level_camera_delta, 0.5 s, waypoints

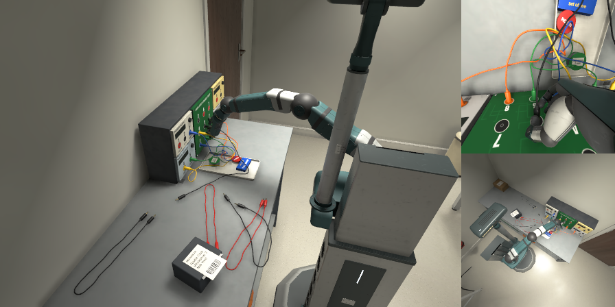R -116 736 1266, -54 35 76, -6 89 -45, 10, tips 18 29 107, 18 65 108, 6 43 74. Base. Camera 857, 0 58 81, 100 0 0

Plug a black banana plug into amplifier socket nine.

R511501497500500500499t500501500i500499500m499501502 B500500500
